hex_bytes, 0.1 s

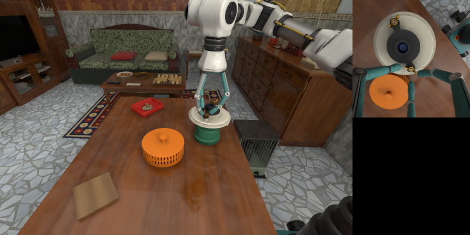R 109 297 492, 0 100 0, 28 0 -96, 37, tips 0 -32 200, 11 16 197, -21 12 200. Base. Camera 470, 0 56 83, 100 0 0

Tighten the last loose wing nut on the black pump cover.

8088007F6800800800CBF80081980182F7E680C800800800800800800
